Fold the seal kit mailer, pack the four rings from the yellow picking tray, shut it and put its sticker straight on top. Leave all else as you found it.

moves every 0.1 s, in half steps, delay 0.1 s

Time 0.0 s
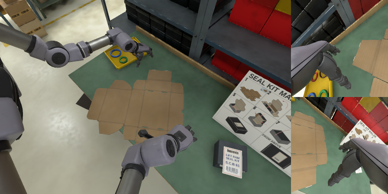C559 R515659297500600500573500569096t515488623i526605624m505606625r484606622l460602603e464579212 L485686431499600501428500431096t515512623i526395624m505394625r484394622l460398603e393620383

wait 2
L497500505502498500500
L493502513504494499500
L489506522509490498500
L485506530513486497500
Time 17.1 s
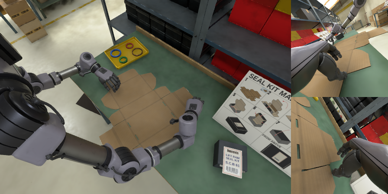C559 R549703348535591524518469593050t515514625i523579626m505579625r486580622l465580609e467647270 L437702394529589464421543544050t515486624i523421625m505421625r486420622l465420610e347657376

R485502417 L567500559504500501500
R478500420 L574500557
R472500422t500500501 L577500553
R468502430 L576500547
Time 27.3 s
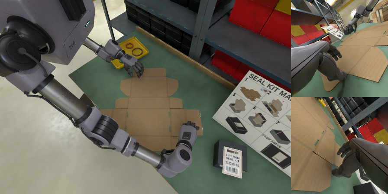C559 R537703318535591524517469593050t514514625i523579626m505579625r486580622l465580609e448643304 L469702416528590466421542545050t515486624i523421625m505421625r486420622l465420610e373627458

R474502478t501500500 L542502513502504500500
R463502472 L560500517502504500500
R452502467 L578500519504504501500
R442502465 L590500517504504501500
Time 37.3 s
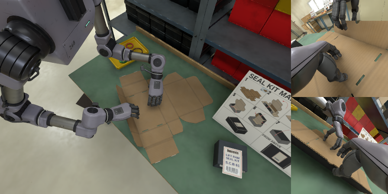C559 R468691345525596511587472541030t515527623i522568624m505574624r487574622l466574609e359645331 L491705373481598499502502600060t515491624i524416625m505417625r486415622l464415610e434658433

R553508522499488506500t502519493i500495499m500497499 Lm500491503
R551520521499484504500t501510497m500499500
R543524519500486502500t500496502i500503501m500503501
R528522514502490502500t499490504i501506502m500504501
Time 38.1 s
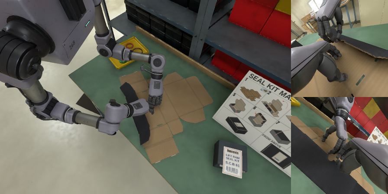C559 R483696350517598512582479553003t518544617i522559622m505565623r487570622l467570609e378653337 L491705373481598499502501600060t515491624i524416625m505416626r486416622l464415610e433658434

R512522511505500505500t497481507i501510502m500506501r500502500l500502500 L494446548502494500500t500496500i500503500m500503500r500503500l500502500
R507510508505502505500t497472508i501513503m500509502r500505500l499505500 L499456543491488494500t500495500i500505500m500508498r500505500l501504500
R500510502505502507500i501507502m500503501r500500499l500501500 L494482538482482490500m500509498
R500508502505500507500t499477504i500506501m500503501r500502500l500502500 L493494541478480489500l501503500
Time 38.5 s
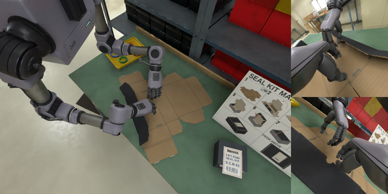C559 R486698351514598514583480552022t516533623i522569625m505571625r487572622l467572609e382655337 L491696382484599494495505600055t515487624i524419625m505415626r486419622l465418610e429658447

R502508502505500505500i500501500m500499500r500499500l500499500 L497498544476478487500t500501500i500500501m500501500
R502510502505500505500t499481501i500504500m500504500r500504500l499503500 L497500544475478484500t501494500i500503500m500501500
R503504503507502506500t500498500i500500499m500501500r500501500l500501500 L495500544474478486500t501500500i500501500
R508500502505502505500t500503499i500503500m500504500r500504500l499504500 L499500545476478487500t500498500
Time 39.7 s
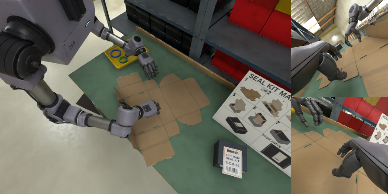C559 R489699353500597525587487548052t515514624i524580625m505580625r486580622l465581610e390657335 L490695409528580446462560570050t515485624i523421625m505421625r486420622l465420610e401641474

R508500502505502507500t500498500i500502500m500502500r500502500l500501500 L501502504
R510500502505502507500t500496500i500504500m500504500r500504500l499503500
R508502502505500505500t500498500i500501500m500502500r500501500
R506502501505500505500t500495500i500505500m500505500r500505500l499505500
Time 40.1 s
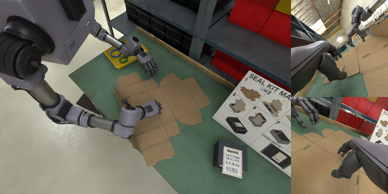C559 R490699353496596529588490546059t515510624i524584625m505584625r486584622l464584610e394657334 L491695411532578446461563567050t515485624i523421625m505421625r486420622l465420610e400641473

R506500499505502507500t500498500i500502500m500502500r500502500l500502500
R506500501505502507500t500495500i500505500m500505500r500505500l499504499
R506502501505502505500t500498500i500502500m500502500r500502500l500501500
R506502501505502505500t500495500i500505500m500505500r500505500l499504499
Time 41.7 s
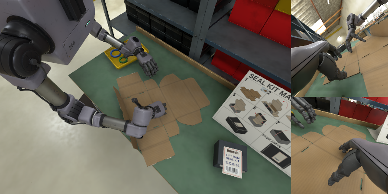C559 R494703355479593530588505548096t515489623i526604625m505604626r484600622l461598605e405658334 L491696410532578446461563567050t515485624i523421625m505421625r486420622l465420610e400641473

hold
Rr499508499
hold
Rr499509498 L500500502
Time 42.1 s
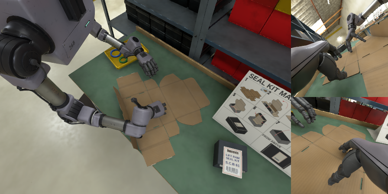C559 R494703355479593529588505548096t515489624i526604625m505604626r484601622l461598605e405658334 L491696410532578446461563567050t515485624i523421625m505421625r486420622l465420610e400641473

L499500504
Rr499509498
Rr499510498
hold
Rr499511498
R497514503t500504501i500497501m500499500r500503500l500498501 Lt500502500i500499500m500499500r500499500l500499500
R497480503500500508500t500507501i499494501m500496500r500496500l501495502 L500494502t500505500i500495500m500495500r500495500l499496500
R497436503499500504500t500510501i499491501m500492500r501491500l502493503 L500490500t500505500l499495500
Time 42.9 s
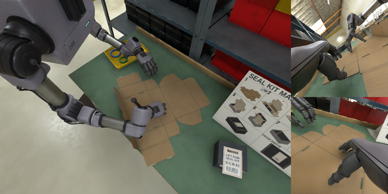C559 R493702355478593529588506548096t515491624i526603625m505603626r484604622l461597606e405658334 L490696411532578446461563567051t515486624i523421625m505420625r486420622l465420610e400641474

R496400501498500498500t500511500i499490500m500490500r501488500l502491503 L499490494502504502500
R491398496499500494500t500511500i499491500m500489500r501489500l502492501 L499494484505506503500
R464428486497504485500t500510500i499491500m500489500r501490500l502492500 L500496469513512507500
R432462473495506474500t500510500i499491500m500489500r501489500l502492499 L499498455520520512500
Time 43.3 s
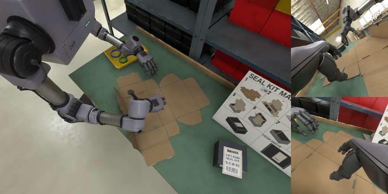C559 R492683354483595528588502547071t515505625i524590626m505592626r485590622l464584610e401658334 L490694408528580447462560571059t515490624i524416625m505416625r486416622l464415610e401642474

R409488466495506468500t500510500i499491500m500489500r501489500l500498499 L495500446523522515500
R400498462493506466500t500503500i499491500m500495500r500495500l501498500 L498502442525524516500
R398502462495508466500t499503500i500497500m500495500r500496500 L498504440525524516500
R398502462495508464500t499502500i500497500m500497500 L500504441525524516500
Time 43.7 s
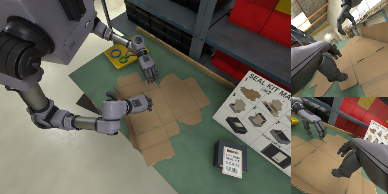C559 R476680348504597524589486543052t516514625i524581626m505581626r486579622l465580609e376653325 L489694399514589457469545584059t515490624i524416625m505416625r486416622l464415610e408646472

R403502465495506464500t500508499i500496499m500496499 L498504442525522516500
R415504469495506468500t500499500i500498500m500499500 L497504446523522515500
R436518474495506476500t500501500 L499502447523522515500
R461536481495506485500t500498500i500501500 L500504443525522516500
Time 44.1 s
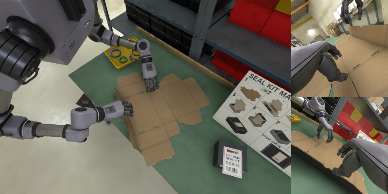C559 R455680340531593519584464540045t515517624i523576626m505577625r486578622l465578609e342628314 L488696385496597476482522596059t515490624i524416625m505416625r486416622l464415610e420655453

R482532490 L502504443525522516500
R491516496498502498500m500499500 L500506445525524516500
L497514454520520512500
L499526467512512509500
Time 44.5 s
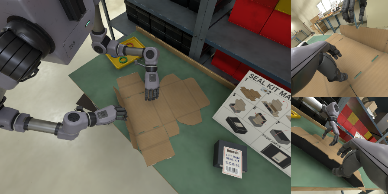C559 R451685338536592517583460538046t515516624i523577626m505578626r486578622l465578609e340627320 L487697374483598497497503600059t515490624i524416625m505416625r486416622l464415610e428658433

R500502502 L499534485507506506500
L498532498
L497532503
L497530505
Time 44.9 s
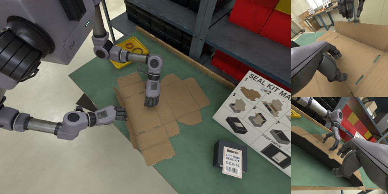C559 R451685338536592517583460538046t515516624i523577626m505577626r486578622l465578609e340627320 L487704372479598502501498600059t515490624i524416625m505416625r486416622l464415610e430658429

L496528507
hold
Lm500498502r500498502
L496524507m500498502r500498502
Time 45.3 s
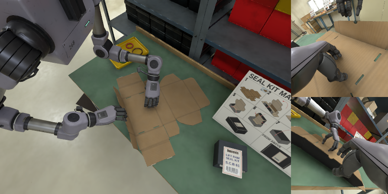C559 R451685338536592517583460538046t515516624i523577626m505577626r486578622l465578609e340627320 L487705371481598499501501600059t515490624i524416625m505417624r486417621l464415610e429658431

Lr500497502
R507514504 Lt499501500m500497502
R521534509t500501500i500499500m500499500r500499500l500499500
R534536513499500504500t500502500r500498500l500498500 Lm500496503r500496502
R538522514496500509500t501508499i500495499m500497499r500495500l501495500
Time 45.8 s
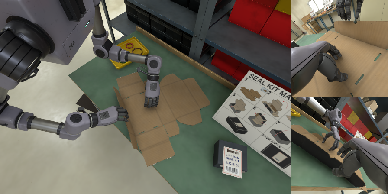C559 R455690339536592517583460538045t515516624i523577626m505577626r486577622l465578609e344632326 L487705371481598499501502600059t515490624i524416625m505417624r486417621l464415610e429658431

R545506518493498515500t500502500i500498500m500498500r500498500l500498500 Lr500496502
R551492521491498523500t500503500i500496500m500495500r500496500l501496500
R555492518492496519500t499503500i500496500m500495500r500495500l501495500 Lm500496503
R556500516494492511500t500499500i500495500m500495500
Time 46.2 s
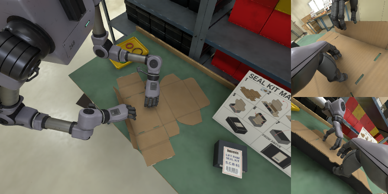C559 R463691343526596513587471541039t515519624i523574625m505574625r487574622l466575609e352640326 L487705372481598498501502600059t515491624i524416625m505416625r486416622l464415610e429658431

R553510520497488505500i500495500m500496500r500495500l501496500 Lm500495503r500495502
R547520518500486502500t500511498i500496499m500498499r500496500l501496500
R538524514500486502500t500512498 Lr500495501
R525520509500490502500t500510499r500498500 Lm500495502
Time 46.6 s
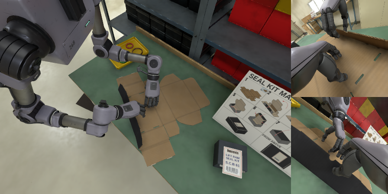C559 R474694346520597511585478548034t516519624i522568625m505568625r487568622l467569609e367649332 L487705372481598498501502600060t515491624i524416625m505416625r486416622l464415610e429658431

R517516508500494500500r500498500l500498500 Lr499494501
R515520507500496500500t500508499r500504500l499504500 L497524505
R515520505502496500500t500510498i500499500m500499500 L494498517m500494502r499494501
R514518503503498503500t500512498i500498500 L491460535t500499500i500501500m500497502r500497500
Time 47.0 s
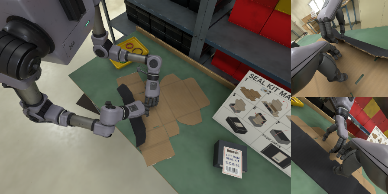C559 R478697348517598511582480553033t516520624i522566624m505568624r487568622l468568609e373652334 L487705372481598498501502600060t515491624i524416625m505415626r486415623l464415610e429658432

R511514506507500504500t499509499i500499500m500500501 L493446541500494500500t500495500i500504500m500505499r500503499l501503500
R507502506507502504500t500499501i500502501m500502501 L497458542487486493500m500505498r501508499l501504500
R504500501505502505500t499490502i501508501m500506501r500504500l499504500 L494482540480482490500m500505498r500504499
R506500501505502505500t500494501i500504501m500501500r500499500l500499500 L495494542476478487500m500501499r500505500l500502500
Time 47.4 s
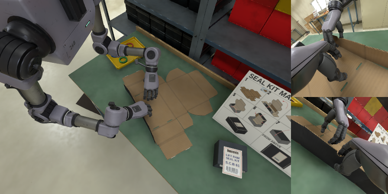C559 R480699349514598515583481552022t515530623i522565624m505568625r487570622l467571609e376653334 L486697379483598495496504600055t515488624i524419625m505417626r486415622l465418610e426658441

R508500502505502505500t500493501i500505500m500503500r500502500l499502500 L499498545476478487500t501490499i500505499m500503499
R506500501505500505500t500499500i500501500m500500499r500499500l500499500 L498500547477478485500t500499500i500501500m500502500r500502500
R508502502505502505500t500496500i500504500m500504500r500504500l499504500 L496500546475478484500t500502500i500499500
R506502501505502507500t500499500i500501500m500501500r500501500l500501500 L497500544475478484500t500505501i500498501m500501501
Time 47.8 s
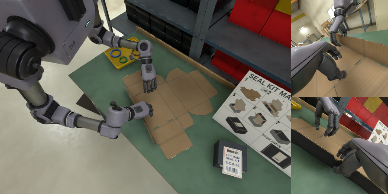C559 R481699349510598518584482551035t515521624i523572625m505572625r487572622l467572609e379654333 L486695388495597476481523596045t515481624i523423625m505419625r486420622l465420610e417653459

R506500501505502507500t500496500i500504500m500504500r500504500l499504500 L499502545477478485500i500499500
R508500500503502505500t500499500i500501500m500501500r500501500l500501500 L498504547477476485500m500501500
R508502502503500507500t500496500i500504500m500504500r500504500l499504500 L496504546475476484500
R505502503505500507500t500499500i500501500m500501500r500501500l500501500 L496504546477478485500
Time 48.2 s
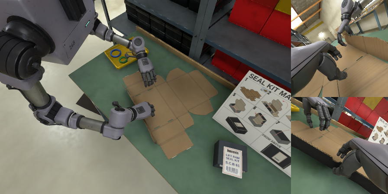C559 R483699350505597522586485549042t515518624i523575625m505575625r487575622l466576609e383655332 L486695399513589457469545584051t515486625i523421625m505420625r486420622l465420610e404644472

R508500500505502505500t500496500i500504500m500504500r500504500l499504500 L499504543477478485500
R508500500505502505500t500499500i500501500m500501500r500501500l500501500 L499504543477476485500
R506502501505502507500t500495500i500504500m500504500r500504500l499504500 L497504532484482490500
R506502501503502507500t500499500i500501500m500501500r500501500l500501500 L499504514495492495500
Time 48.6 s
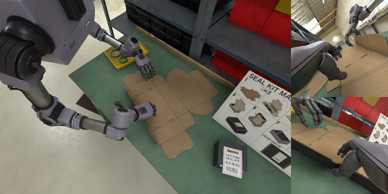C559 R484699350501597525587487548048t515515624i523578625m505578625r486578622l465579610e385656331 L486695407528580446463560570050t515486625i523421625m505421625r486420622l465420610e397641472

R510500502503502505500t500497500i500504500m500504500r500504500l499504500
R508500502505502505500t500501500i500501500m500501500r500501500l500501500
R506500501505502507500t500497500i500504500m500504500r500504500l499504500
R506500501505500507500t500499500i500501500m500501500r500501500l500502500
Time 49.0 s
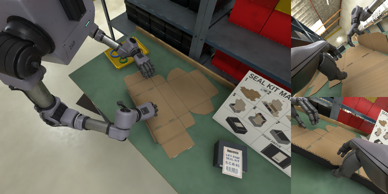C559 R485699351497596528588489546054t515512624i524581625m505581625r486581622l465582610e388656331 L486696408532578446462563568050t515486625i523421625m505421625r486420622l465420610e396640471

R508500502505500505500t500496500i500504500m500504500r500504500l499503500
R508502502505502505500t500498500i500501500m500501500r500501500l500502500
R506502501505502507500t500495500i500504500m500504500r500504500l499502500
R506500501505502507500t500497500i500501500m500501500r500501500l500502500
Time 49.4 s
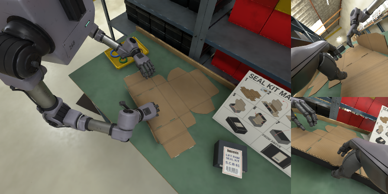C559 R487699351492594533589492544060t515509624i524583625m505584625r486584622l464585610e392657330 L486696408532578446462563568050t515486625i523421625m505421625r486420622l465420610e396640471

R508500502505502505500t500495499i500504500m500504500r500504500l500502500
R508502502505502505500t500492499i501506500m500506500r499506500l499502500
R506506501500500508500t500488499i501510500m500510500r499510500l499507498
R503512503498496510500t500486499i501511500m500511500r499511500l498508497
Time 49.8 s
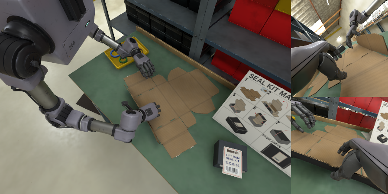C559 R488699351489593536590494543069t515503624i524587625m505588625r486588622l463588609e394657329 L486696408532578446462563568050t515486625i523421625m505421625r486420622l465420610e396640471

R503518505496494511500t500486498i501511500m500511500r499511500l498508497
R503520505494494511500t500487497i501509500m500510500r499509500l498508497
R503518505494496511500t500491496r499506500l499506497
R501518504496496509500t501496498
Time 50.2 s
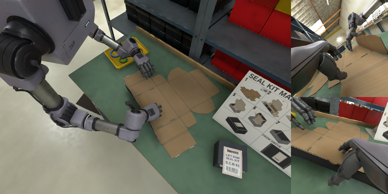C559 R488703352479593532588504547096t515484621i526603625m505602625r484601622l461598605e400658331 L486696408532578446462563568050t515486625i523421625m505421625r486420622l465420610e396640471

R500520502496496509500t501502500r500504500
Rt501506502r499506499
Rt500509503r499507499
Rt500510504r499509499
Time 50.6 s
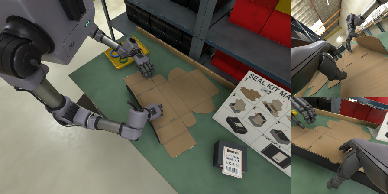C559 R489702352478593530588505548096t516485621i526604625m505604625r485599622l461601604e400658331 L486696408532578446462563568050t515486625i523421625m505421625r486420622l465420610e396640471

Rt500510503r499509499
Rt500508503r499510499
Rr499511499
Rt499502500r499512498
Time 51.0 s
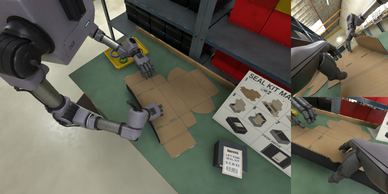C559 R489702352479593530588505548094t516495625i526604625m505604625r484600622l461601604e400658331 L486696408532578446462563568050t515486625i523421625m505421625r486420622l465420610e396640471

Rt499500499r499513498
R497520503t499498499r499513497 L503498503
Rt499497499r499514497 L520498512500494500500
Rr499515497 L540498523500486500500
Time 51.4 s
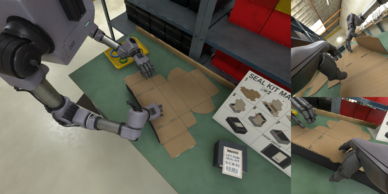C559 R488702352479593530588505548094t515495624i526604625m505604625r484601622l461601604e400658332 L486696408532578446461563567050t515486625i523421625m505421625r486420622l465420610e397640471

Rr499515496 L547498528500484500500
Rr498516496 L545502528500486500500
L537514520500488500500
Rr498516496 L527524510500492500500
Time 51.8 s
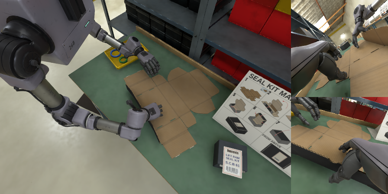C559 R488703352479593530588505548095t515494624i526604625m505604625r484604622l461601604e400658332 L496696414537578449454563563050t515486625i523421625m505421625r486420622l465420610e401642472

Rt501500500 L514528503
Rr499506498 L506524499
Rr500501500 L506512493
Rr500498501 L509506488t500501500
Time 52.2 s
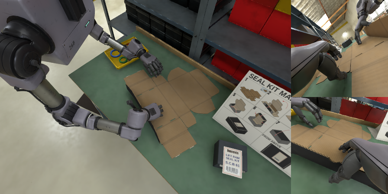C559 R489703352478593530588505548095t516494624i526604625m505604625r483616619l461601604e400658332 L499701414538577450452563561049t515485625i523421625m505421625r486420622l465420610e402644470

R497516503r500496501 L510504482t500503500
Rr501494502 L510502484
Rr501492502 L507498487t500503500
R493514503r501492503 L504496491t500502500
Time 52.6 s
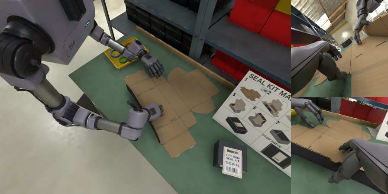C559 R489703352479593530588505547095t516494624i526604625m505604625r483615619l461601604e400658332 L500701412538578451452562562051t515487624i523421625m505421625r486420622l465420610e403646468

R493514505r501490503 L503494495
Rt499500500r501488504 L501490496t501497500
Rr501486504 L501488496t501495500
Rr502484505 L501486496500500500500t502493500
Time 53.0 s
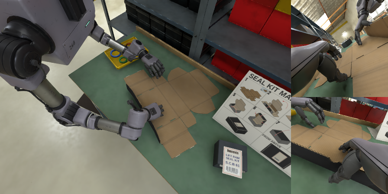C559 R489703353479593530588505547095t516494624i526604625m505604625r483614619l461601604e400658332 L501699411538578451452562562056t514492624i523421625m505421625r486420622l465420610e403645468

R489516504r502483505 L501486496503500503500t502492500
Rr502481505 L503486495505500503500t502490500
Rr502480505 L504484489509500506500t502490500
R487516501r502479505 L506478483512500511500t501489500
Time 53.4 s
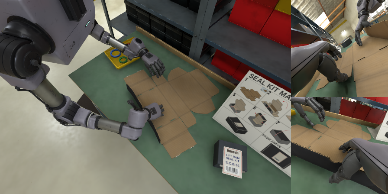C559 R490703353479593530588505547095t515494624i526604625m505604625r483612619l461601604e400658332 L501697410537580453451560563056t515491624i523421625m505421625r486420622l465420610e403645470

Rr502478505 L508476481512500511500t502488500
Rt501500500r502477505 L508476481512500511500t503486500
R486516499r502477505 L509476479512502511500t503486499
Rr502477505 L507480485512500509500t500501500
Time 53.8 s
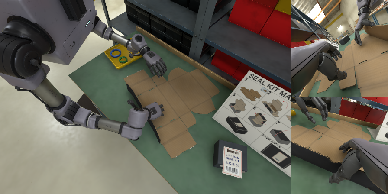C559 R490703353479593530588504548095t516494624i526604625m505604625r484608620l461601604e401658332 L503692407529588463446547570045t516480624i523421625m505421625r486420622l465420610e409644476

R486518499r502477504 Lt499506500
Rr502477504 L496498499502500502500
L494500499t499504500
Rr502477503
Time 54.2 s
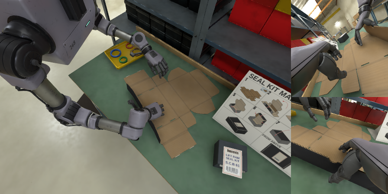C559 R490703353479593530588504548095t516494624i526604625m505604625r484606622l461601604e401658332 L504690406526591467444542572049t516484624i523421625m505421625r486420622l465420610e411644478

Rt499500500
hold
hold
L484502519489502494500
L474506537479502485500
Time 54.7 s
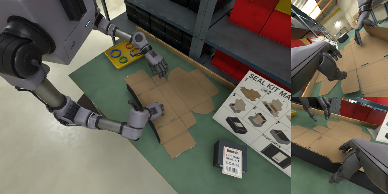C559 R490703353480593530588504548095t516494624i526604625m505604625r484604622l461601604e401658332 L504690406526591467444542572050t515485624i523421625m505421625r486420622l465420610e411644478

L470514545477500483500
L476518538478498481500
L484526527486498487500
L488534516495498495500
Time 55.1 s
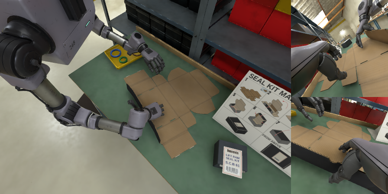C559 R490703353480593530588504548095t515494624i526604625m505604625r484603622l461601604e401658332 L499692414537579451452561563050t515485624i523421625m505421625r486420622l465420610e401641475

Rr502481503 L492524507498498498500
hold
L496502501
hold
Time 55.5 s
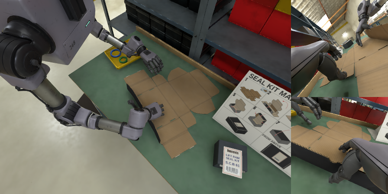C559 R490703353479593530587504548095t515494624i526604625m505604625r484603622l461601604e401658332 L499695415539577450453563561050t515485624i523421625m505421625r486420622l465420610e401642473

Rr502482503
hold
Rr502483503 L494502499
R484520499 L492504498
hold
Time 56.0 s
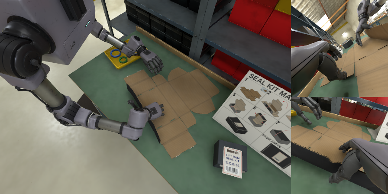C559 R490703353480593530587504548095t515494624i526604625m505604625r484603622l461601604e401658332 L499696415539578450453563562050t515485624i523421625m505421625r486420622l465420610e401642473

hold
Rr502483502
Rt501500500r502484502
hold
L494502501493500496500
L493504503486500489500
Rr501485503 L493514503486500489500
